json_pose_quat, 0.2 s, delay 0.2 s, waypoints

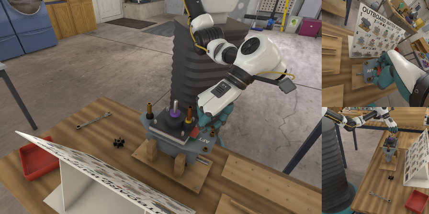R 578 -251 214, -1 0 -100, 21 -98 0, 2, tips 18 34 106, 19 58 108, 7 45 63, -11 43 56, -22 42 51. Base. Camera 890 -466 562, -77 18 -61, 22 98 1
{"arm": {"position": [0.578, -0.251, 0.214], "rotation": [0.000, 0.995, 0.104, -0.004], "gripper": 0.002, "thumb": [0.018, 0.034, 0.106], "index": [0.019, 0.058, 0.108], "middle": [0.007, 0.045, 0.063], "ring": [-0.011, 0.043, 0.056], "little": [-0.022, 0.042, 0.051]}, "base": [0.000, 0.000, 0.000]}

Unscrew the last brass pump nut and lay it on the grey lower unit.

{"arm": {"position": [0.583, -0.252, 0.166], "rotation": [-0.001, 0.998, 0.071, 0.001], "gripper": 0.001, "thumb": [0.018, 0.040, 0.104], "index": [0.020, 0.051, 0.105]}}
